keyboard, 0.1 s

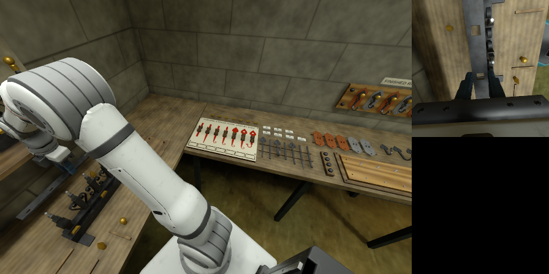R -514 513 350, -2 100 1, 96 2 -28, 28. Base. Camera 774, 0 70 71, 100 0 0

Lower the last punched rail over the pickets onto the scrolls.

> d2 f3 w2 x28
